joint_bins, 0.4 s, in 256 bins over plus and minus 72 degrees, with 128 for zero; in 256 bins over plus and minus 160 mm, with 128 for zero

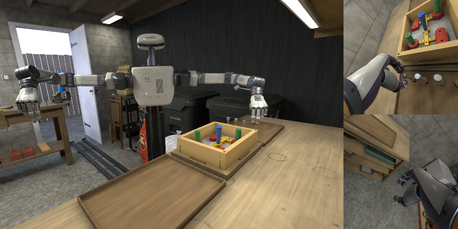R joints 57 95 -49 90 109 -65 -27, 470 -560 202, -1 0 -100, 94 34 -1, 38, tips 15 20 125, 24 73 125, 7 73 125, -10 40 66, -22 39 60. L joints 64 86 -67 92 102 -53 -23, 520 494 113, -1 0 -100, -91 41 0, 29, tips 15 -23 124, 24 -68 125, 6 -67 125, -10 -40 66, -22 -39 59. Torso joints 683. Base. Camera 1307 -77 384, -96 15 -24, 17 99 -4

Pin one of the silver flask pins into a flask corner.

128 128 128 128 128 128 128 102 128 128 128 128 128 128 128 128 128 128 128 128 128 128 128 127 128 128 128 128 129 128 46 128 125 128 128 132 128 128 133 128 128 128 128 128 128 128 128 128 128 128
